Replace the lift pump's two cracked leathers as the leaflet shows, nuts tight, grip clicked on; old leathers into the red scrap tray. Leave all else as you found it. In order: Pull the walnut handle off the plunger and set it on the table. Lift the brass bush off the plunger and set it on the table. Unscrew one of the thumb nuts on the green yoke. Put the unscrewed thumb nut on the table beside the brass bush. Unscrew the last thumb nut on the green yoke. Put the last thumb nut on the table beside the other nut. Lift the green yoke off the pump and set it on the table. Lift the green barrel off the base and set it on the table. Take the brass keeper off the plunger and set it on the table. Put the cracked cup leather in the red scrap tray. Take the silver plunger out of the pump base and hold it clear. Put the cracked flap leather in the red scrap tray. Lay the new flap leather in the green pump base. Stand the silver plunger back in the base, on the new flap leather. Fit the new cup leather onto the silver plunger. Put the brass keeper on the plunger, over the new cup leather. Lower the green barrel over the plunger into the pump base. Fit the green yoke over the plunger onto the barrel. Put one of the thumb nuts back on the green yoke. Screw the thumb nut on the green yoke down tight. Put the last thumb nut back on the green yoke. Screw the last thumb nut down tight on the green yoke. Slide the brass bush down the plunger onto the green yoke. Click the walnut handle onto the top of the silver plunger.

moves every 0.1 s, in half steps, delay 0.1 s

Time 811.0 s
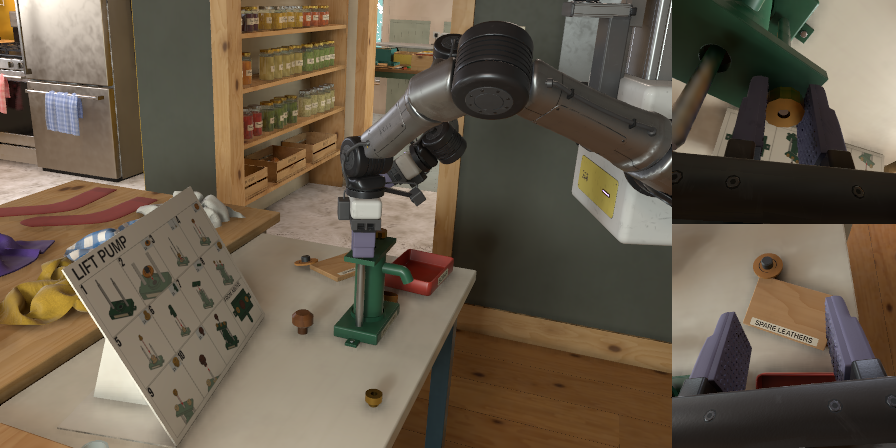C519 R527602609427562529537500593057e574536667 L515612528500600500517500401025e553522470

L500500500500378500500
L500500500500382500500e505482519
L500500500500382500500e501494506
L500500498500386500510
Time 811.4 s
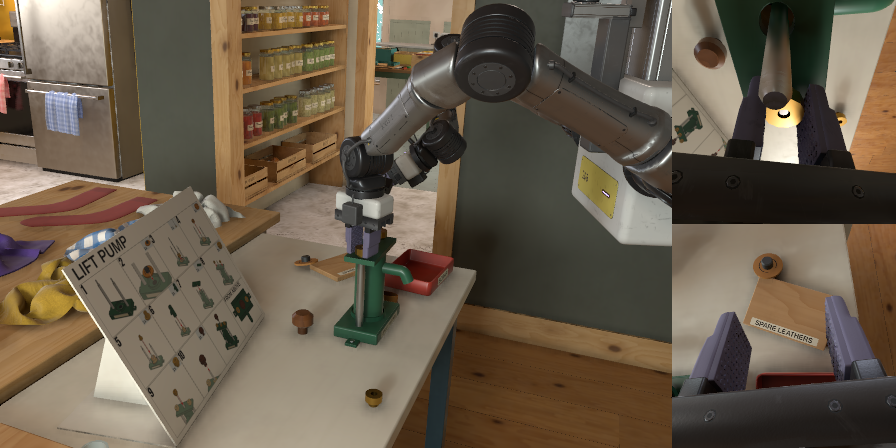C519 R527602609427562529537500593057e574536667 L515612528500600500586500449025e555517476

L500500498500420500500
L500500498500466500500
hold
L500500500500502500500
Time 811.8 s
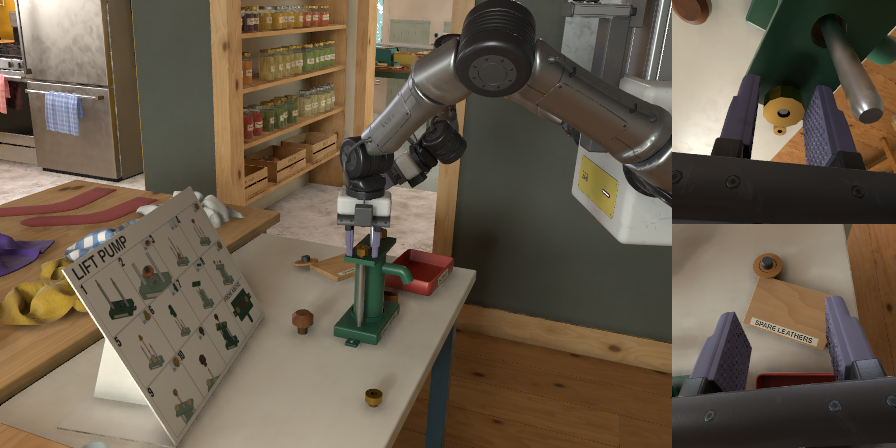C519 R527602609427562529537500593057e574536667 L515612528500600500600500494035e555515477

L500500502500540500500e489538461
L501500504500588500500e479586419
L498500498500614502500e479596419
L497500495500620502500
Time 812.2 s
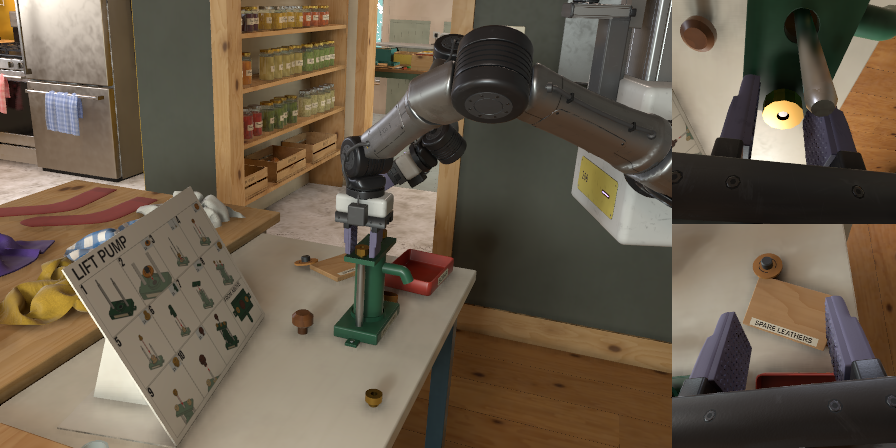C519 R527602609427562529537500593057e574536667 L516612529500600500589500455035e553524469

L498500500500622500500
L500500502500622500500e496524487
L500500500500622500500
L500500500500622500500e498518491
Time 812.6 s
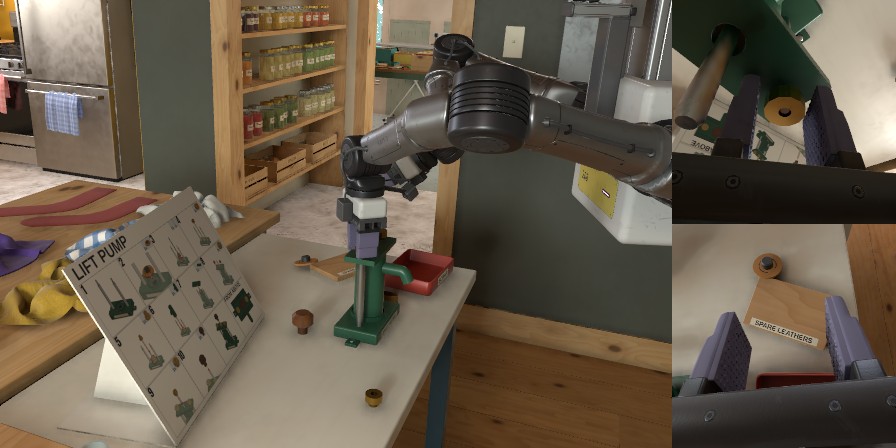C519 R527602609427562529537500593057e574536667 L515612528500600500522500402035e551534462

L500500500500622500500
L500500500500622500500e499514494
L500502500500620500500
L500500500500622502500
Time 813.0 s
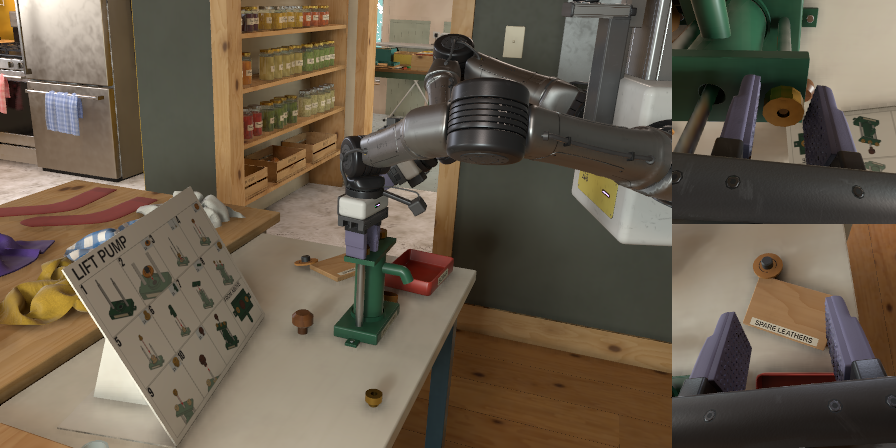C519 R527602609427562529537500593057e574536667 L515612528501600500439501421035e551538460

L500500500500622502500e499512494
L500500500500622500500
L500500500500622500500
L500502500498622500500e499514496
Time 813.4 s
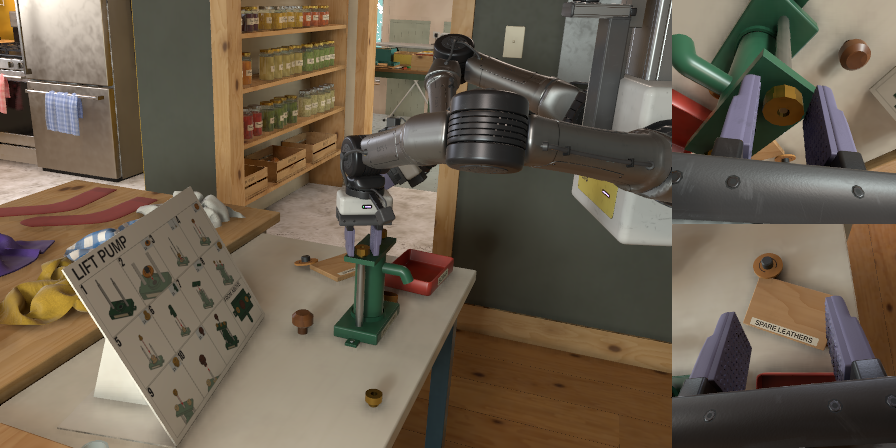C519 R527602609427562529537500593057e574536667 L515612528500600500400500497035e551541459

L500500500500622500500
L500500500500622500500e498510500
L500500500500620500500
L500500500500622502500e498510500
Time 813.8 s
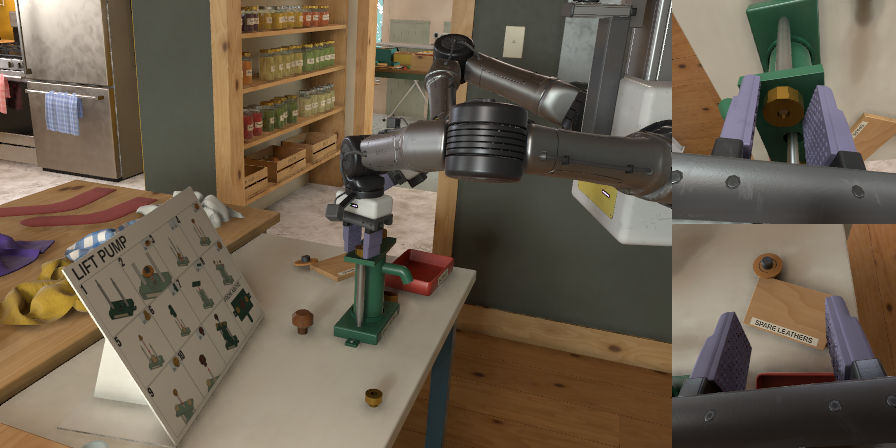C519 R527602609427562529537500593057e574536667 L515612528501600500434500575035e550544458

L500500500500622500500
L500500500500622500500e501506496
L500500500500622500500
L500500500500620500465
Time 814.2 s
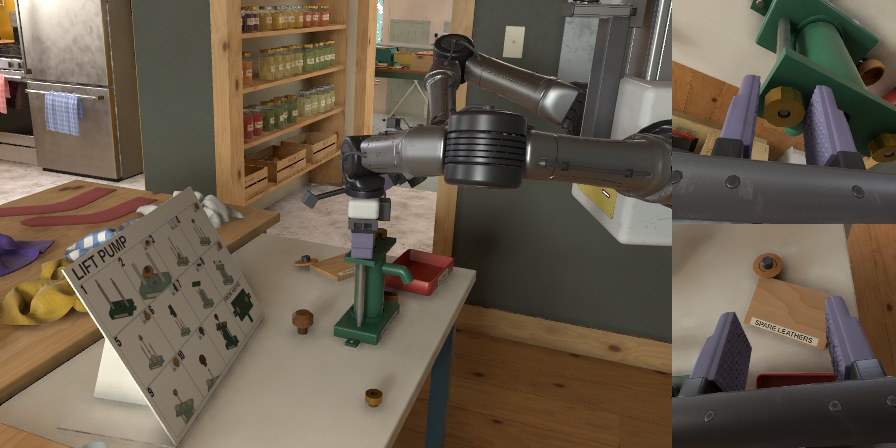C519 R527602609427562529537500593057e574536667 L515612528500600500517500599035e550546457

L500500500500590500500
L500500500500552500500e500500500
L500500500500522500500
hold
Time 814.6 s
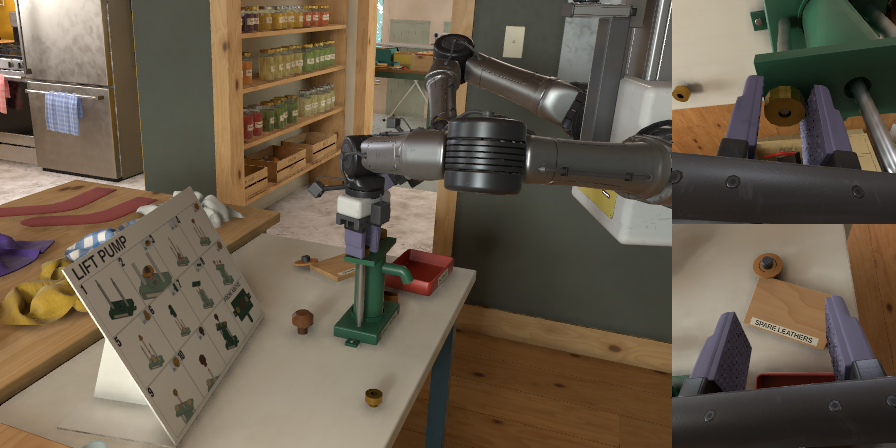C519 R527602609427562529537500593057e574536667 L515612528500600500566500575027e550548456

hold
hold
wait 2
L500500500500450500500
L500500500500400500500e499494504
